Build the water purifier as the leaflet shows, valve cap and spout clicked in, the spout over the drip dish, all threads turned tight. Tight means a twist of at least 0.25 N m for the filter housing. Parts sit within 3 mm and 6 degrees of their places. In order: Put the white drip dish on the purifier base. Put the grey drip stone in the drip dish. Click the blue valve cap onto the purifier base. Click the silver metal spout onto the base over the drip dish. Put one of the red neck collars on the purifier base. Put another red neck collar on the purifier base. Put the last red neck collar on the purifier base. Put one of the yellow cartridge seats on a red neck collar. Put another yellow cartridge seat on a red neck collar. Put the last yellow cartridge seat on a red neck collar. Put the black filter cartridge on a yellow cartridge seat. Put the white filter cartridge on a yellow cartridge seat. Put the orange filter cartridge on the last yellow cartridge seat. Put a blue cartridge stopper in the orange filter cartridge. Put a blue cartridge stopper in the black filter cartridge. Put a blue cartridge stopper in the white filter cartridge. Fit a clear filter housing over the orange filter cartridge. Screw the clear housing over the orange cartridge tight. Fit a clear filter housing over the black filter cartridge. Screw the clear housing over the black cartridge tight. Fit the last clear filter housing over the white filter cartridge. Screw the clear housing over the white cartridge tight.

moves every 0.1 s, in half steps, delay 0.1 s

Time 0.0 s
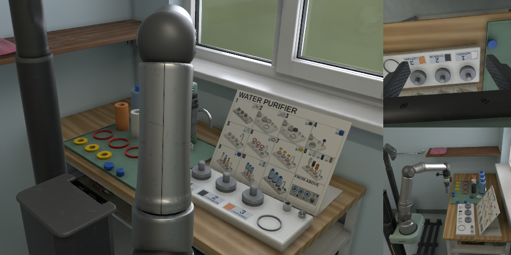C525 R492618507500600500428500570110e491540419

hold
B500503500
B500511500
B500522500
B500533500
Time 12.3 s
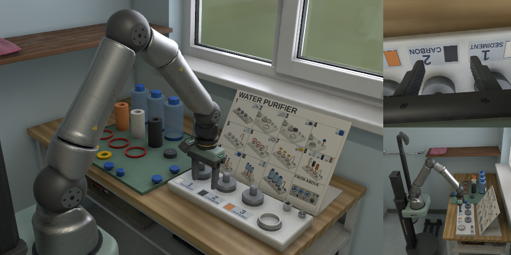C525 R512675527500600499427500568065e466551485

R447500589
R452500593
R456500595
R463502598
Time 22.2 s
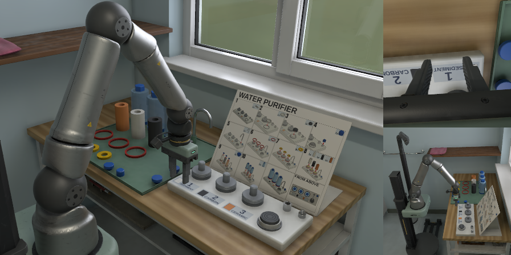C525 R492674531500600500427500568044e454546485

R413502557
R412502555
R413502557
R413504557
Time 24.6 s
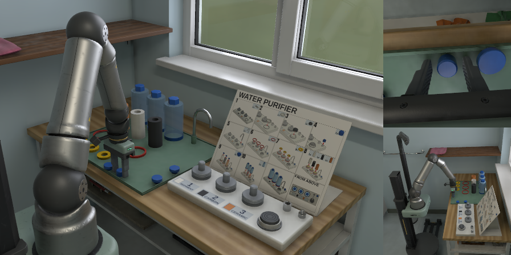C525 R443689561500600500427500568044e437556509

R500500500500500500460
R500500500500500500460
R500500500500500500468
hold
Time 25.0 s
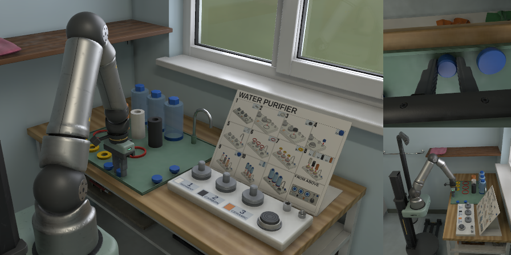C525 R443689561500600500427500568026e437556509

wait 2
R500486500
R505472494
R528464474
R552464452
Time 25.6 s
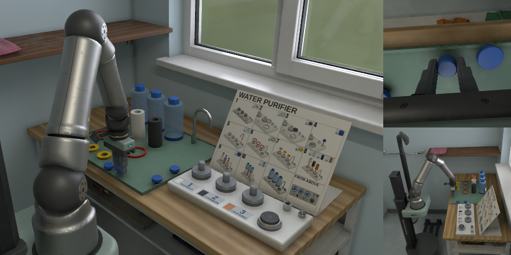C525 R444685560500600500427500568026e437555507

R568470439
R573478433
R576484431
R576488431
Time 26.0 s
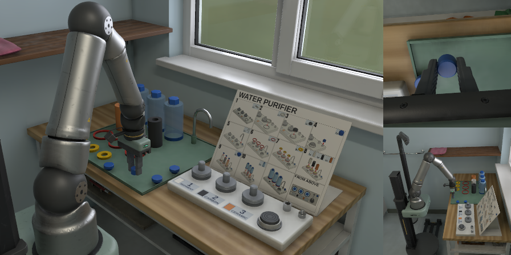C525 R459679546500600500427500568026e443548496

R578490433
R579490432
R582490435
R584490438
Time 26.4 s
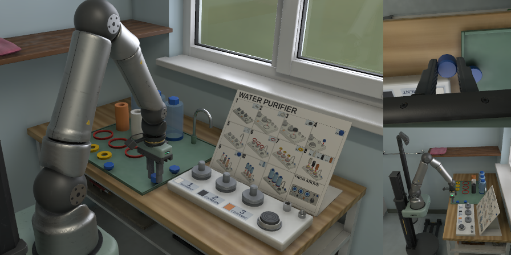C525 R477677531500600500427500568026e449545486

R587490443
R589490446
R590490451
R593490456
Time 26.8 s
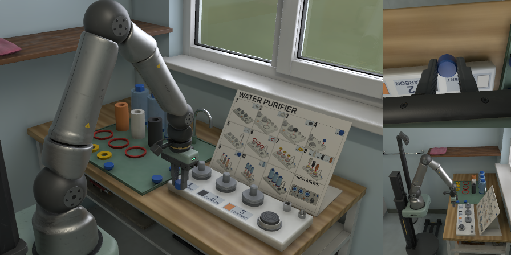C525 R499674518500600500427500568026e457545479

R596492459
R596492464
R598490467
R601490470
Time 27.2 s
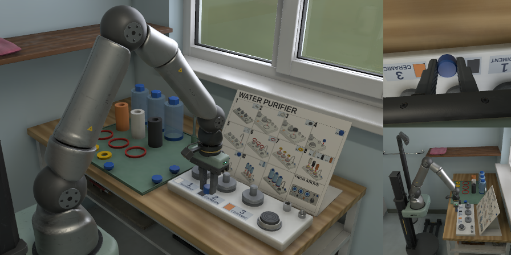C525 R518672511499600500427500568026e464547478

R600492473
R601492477
R600490480
R600492480
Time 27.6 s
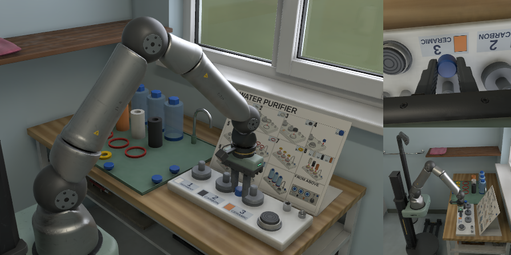C525 R541670505499600500427500568026e476553477

R603492481
R603494481e553544503
R600498480
R599502481
